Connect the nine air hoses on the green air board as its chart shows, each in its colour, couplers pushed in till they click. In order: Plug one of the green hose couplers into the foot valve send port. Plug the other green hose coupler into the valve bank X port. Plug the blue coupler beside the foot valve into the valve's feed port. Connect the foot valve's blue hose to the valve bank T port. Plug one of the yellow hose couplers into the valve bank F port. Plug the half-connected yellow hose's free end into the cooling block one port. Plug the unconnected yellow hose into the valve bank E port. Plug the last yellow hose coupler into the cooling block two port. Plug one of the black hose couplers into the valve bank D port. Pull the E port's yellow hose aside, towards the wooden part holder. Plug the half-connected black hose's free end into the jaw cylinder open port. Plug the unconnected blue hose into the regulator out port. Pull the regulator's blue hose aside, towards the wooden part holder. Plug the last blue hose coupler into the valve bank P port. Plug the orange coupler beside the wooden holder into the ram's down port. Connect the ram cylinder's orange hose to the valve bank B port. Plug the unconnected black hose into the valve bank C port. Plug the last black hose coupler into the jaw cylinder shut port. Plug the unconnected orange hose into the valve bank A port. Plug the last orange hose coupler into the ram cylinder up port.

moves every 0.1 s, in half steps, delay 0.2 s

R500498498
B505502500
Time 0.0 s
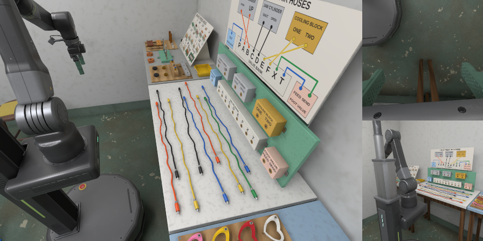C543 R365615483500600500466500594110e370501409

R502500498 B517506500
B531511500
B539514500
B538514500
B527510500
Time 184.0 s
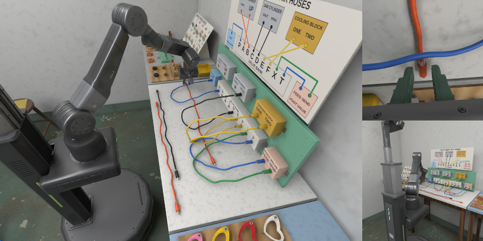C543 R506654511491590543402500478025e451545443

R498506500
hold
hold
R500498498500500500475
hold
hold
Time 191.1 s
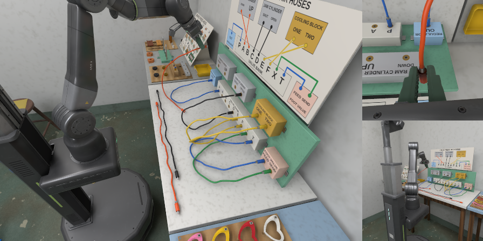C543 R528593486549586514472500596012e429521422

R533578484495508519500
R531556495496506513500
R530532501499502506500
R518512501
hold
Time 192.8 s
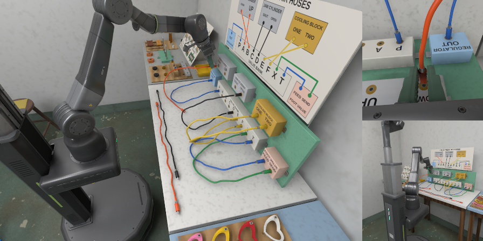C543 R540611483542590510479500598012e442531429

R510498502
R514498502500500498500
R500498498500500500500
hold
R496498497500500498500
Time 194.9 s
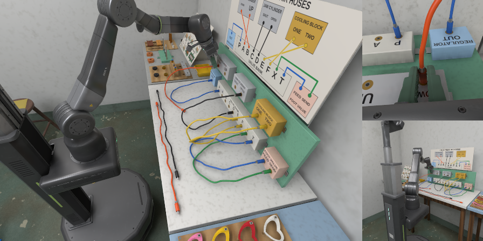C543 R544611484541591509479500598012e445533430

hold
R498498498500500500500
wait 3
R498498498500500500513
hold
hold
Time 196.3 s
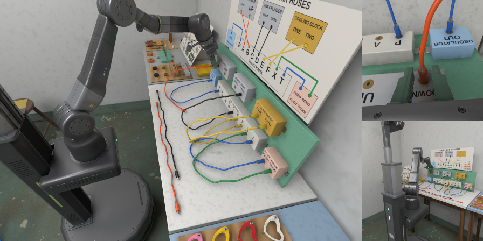C543 R543609484543590509480500598025e442530429

R434488460502532500500
R433516456500534500500
R435538456500536500500
R436548458500536500500
R436556460500536500500
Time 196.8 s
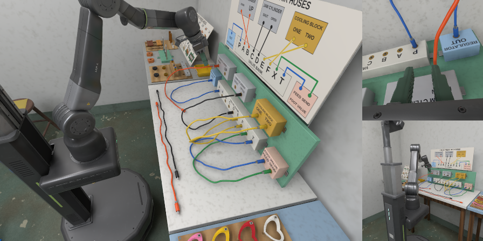C543 R527606475544590498506499600025e431523423

R438560463500536500500
R441562463500536500500
R443562466500536500500
R447558464500534500500
R454554463500534500500
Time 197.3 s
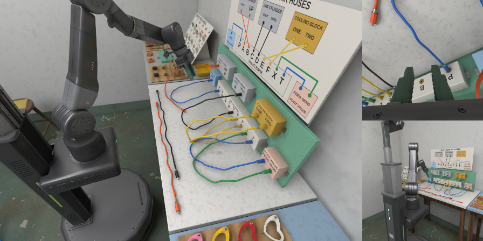C543 R511622465542590484539499592025e427522424

R460548461502536500500
R465546457502536500500
R475544457500532500500
R485544459500530502500
R496540467500522502500
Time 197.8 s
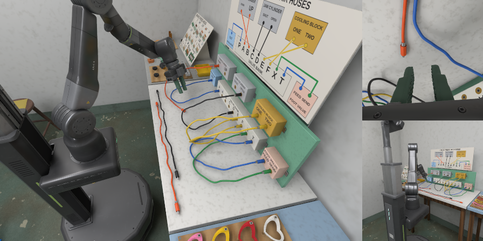C543 R500636455534590472566498575025e428523427

R502536476500514500500
R502520486
R501506494500502500500
R498498498
hold
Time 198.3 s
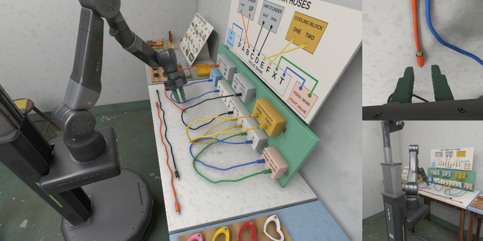C543 R499645448530590467577499564025e433526429

hold
hold
R501514492
R504530487502500502500
R507534485
R506528487500498502500
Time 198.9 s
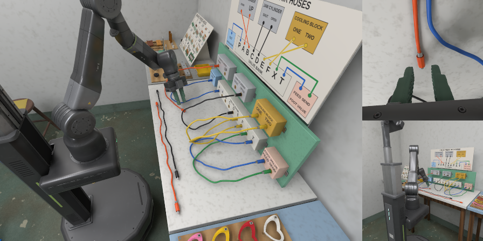C543 R500648447529590467577499564025e434527430

R504522489
R504516490
R503512492
R503510494
R501508496
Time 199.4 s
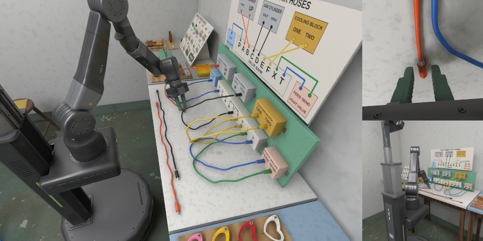C543 R502654445528590467576500565025e438530432

R501504496
hold
hold
R498498498500500500475
hold
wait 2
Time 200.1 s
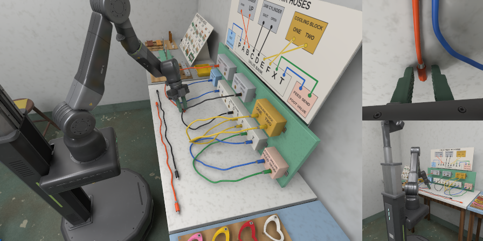C543 R502656444528590467576500565025e439531432

hold
hold
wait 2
R503482496500496500500
R509464495500490498500
R519466493500480498500
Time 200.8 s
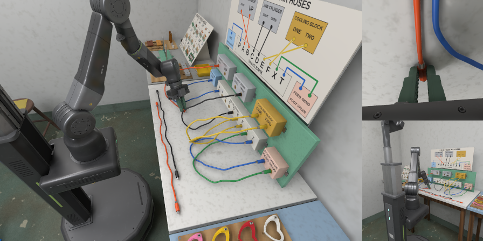C543 R502655444528590467576500565012e439530431

R530478493498472500500
R540482493500466500500
R544480492502464500500
R546476490502466500500
R552470493502466500500
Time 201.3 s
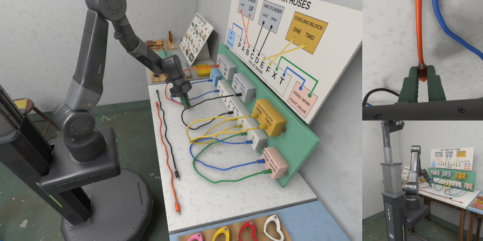C543 R510648443535590474559500581012e438527425

R556466496502464500500
R558468494500464500500
R554476495500466500500
R551484499500466500500
R546492502500464500500
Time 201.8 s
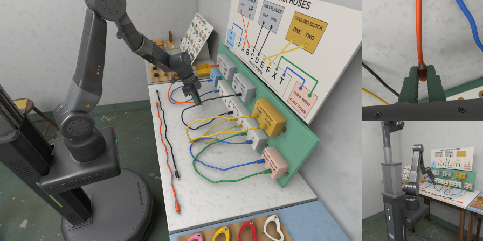C543 R525641441541591488529500596012e441525419

R542500503500464498500
R535502506500466498500
R531502509500466498500
R532504516500468498500
R535506518500472498500
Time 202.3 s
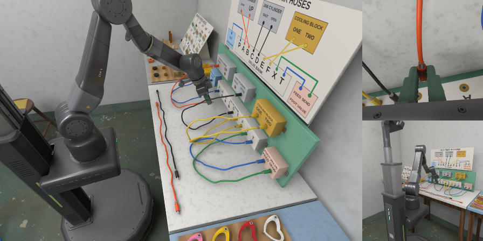C543 R537640443543590502497499600012e447528417

R540506517500482498500
R535508510500492500500
R519504505
R506500501
hold
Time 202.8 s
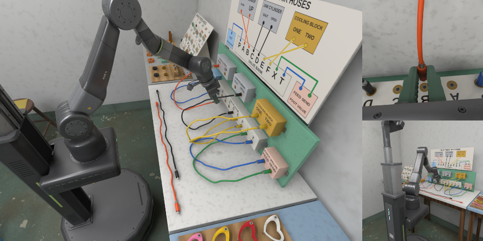C543 R546643447542590509479500598012e453532418

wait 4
R496498499
hold
R498498500
hold
hold
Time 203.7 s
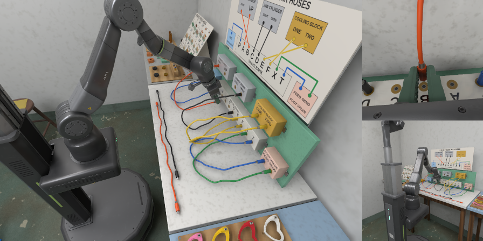C543 R546643447543590509479500598012e453532418

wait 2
R500498500
R506498499
R510498500
R510498500
R510498502
R510498502
R510498502
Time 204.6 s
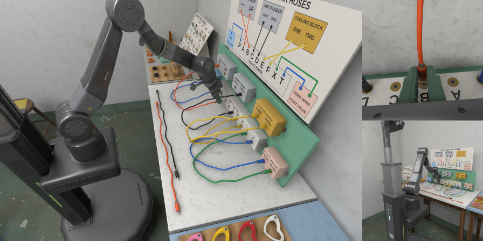C543 R549642447542590509479500598012e454533419

R510498502
R508498501
R508498501
R512496502
R514496502
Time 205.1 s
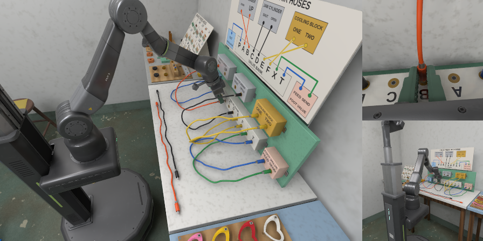C543 R551643447542590509479500598012e456535419

R516496503
R518496503
R520496503
R524498504
R522496504
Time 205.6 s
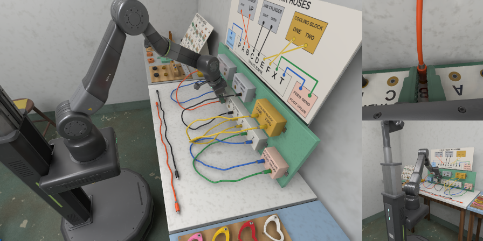C543 R553643448541591509479500598012e458536420

R500500500500500500500
R500498500501500496500
hold
hold
hold
